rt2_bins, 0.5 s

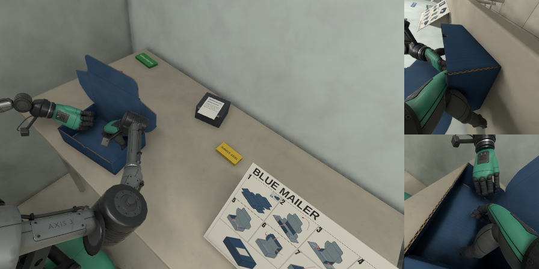R 480 -26 17, -3 1 -100, 9 100 0, 79, tips 13 3 124, 21 93 125, 3 100 124, -13 95 122, -27 93 108. L 493 129 26, 74 3 -67, -2 100 3, 45, tips 16 10 123, 22 -55 125, 5 -44 114, -11 -43 110, -28 -57 109. Base. Camera 136 -512 775, 59 25 -76, 52 -84 13

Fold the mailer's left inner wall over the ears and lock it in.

0 128 128 128 128 128 128 46 128 128 128 128 128 128 128 128 128 128 128 128 128 128 128 126 125 142 122 128 123 177 128 128 128 128 128 128 128 128 128 128 128 128 128 128 128 128 128 128
